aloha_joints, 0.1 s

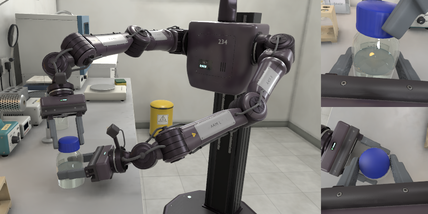R joints 95 -2 -127 15 -44 56 -108, 762 -69 120, 23 49 -84, 90 -43 0, 53. L joints 55 4 -45 36 -29 14 -152, 767 -73 47, 59 -78 -20, -80 -60 0, 68. Torso joints 635. Camera 1158 529 436, -76 -58 -30, -62 79 3
[0.967, 0.062, -0.778, 0.628, -0.498, 0.243, -2.648, 0.62, 1.662, -0.029, -2.223, 0.253, -0.776, 0.985, -1.883, 0.48, 0.635]

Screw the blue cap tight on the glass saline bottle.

[0.970, 0.058, -0.781, 0.617, -0.497, 0.246, -2.650, 0.53, 1.682, 0.029, -2.084, 0.363, -0.854, 0.807, -1.885, 0.39, 0.636]
